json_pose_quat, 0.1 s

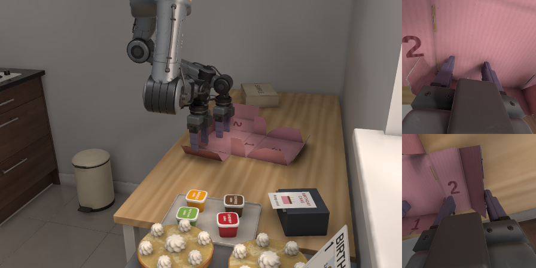R 120 -17 58, 1 2 -100, -62 -79 -2, 65. L 251 175 14, 0 0 -100, -62 -79 0, 60. Base. Camera -83 -1285 648, 15 91 -39, 99 -17 -2
{"right": {"position": [0.120, -0.017, 0.058], "rotation": [0.011, -0.945, 0.327, -0.004], "gripper": 0.065}, "left": {"position": [0.251, 0.175, 0.014], "rotation": [0.001, -0.945, 0.328, 0.001], "gripper": 0.060}, "base": [0.000, 0.000, 0.000]}

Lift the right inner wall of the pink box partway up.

{"right": {"position": [0.122, -0.014, 0.060], "rotation": [0.005, -0.945, 0.327, -0.003], "gripper": 0.026}, "left": {"position": [0.250, 0.175, 0.008], "rotation": [0.001, -0.945, 0.328, 0.002]}}
